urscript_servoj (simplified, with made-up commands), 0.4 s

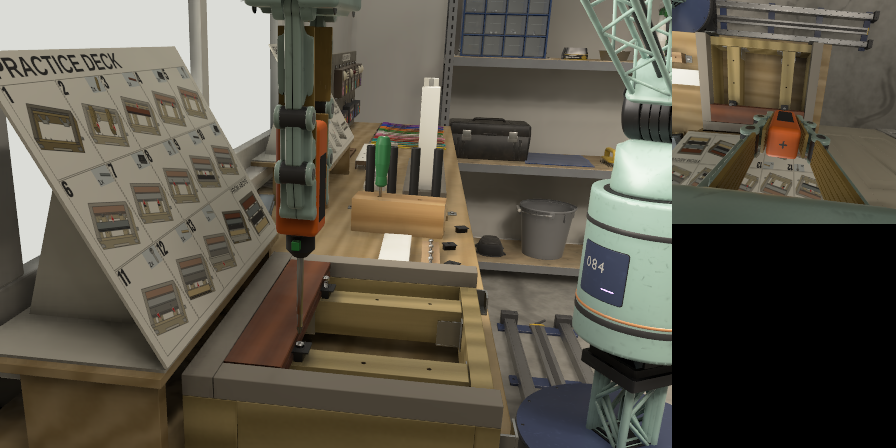R joints -25 54 44 0 83 57, 960 425 248, -1 -1 -100, 54 84 -1, 41. Torso joints 17. Base. Camera 1155 1000 388, -35 -89 -28, -93 36 3
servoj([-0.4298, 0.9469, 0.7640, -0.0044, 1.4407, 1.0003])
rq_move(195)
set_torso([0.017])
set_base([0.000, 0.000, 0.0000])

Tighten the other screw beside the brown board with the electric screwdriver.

servoj([-0.3821, 0.8062, 1.0072, -0.0032, 1.3421, 0.9696])
rq_move(209)
set_base([0.000, 0.000, -0.0001])
